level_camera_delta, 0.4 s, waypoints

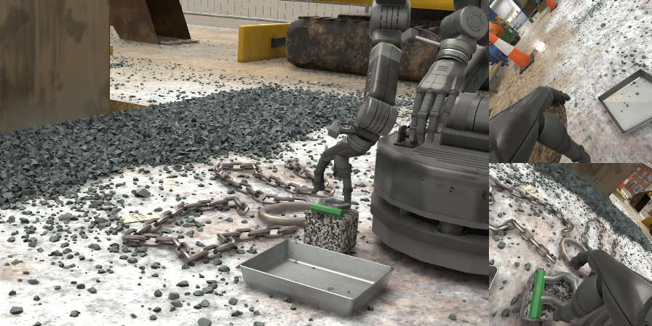R 231 483 1656, 0 100 0, -56 1 83, 84, tips 15 -3 125, 24 96 126, 6 97 125, -10 40 66, -21 39 59. L 365 278 1395, 0 100 0, 55 0 84, 96, tips 15 12 123, 21 -106 124, 4 -106 125, -13 -107 122, -28 -104 102. Camera 621, 1 25 97, 100 -5 0

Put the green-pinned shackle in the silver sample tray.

R498532502500499500503t500498499i500502500m500501500r500500501l500500500 L500500500500500500500
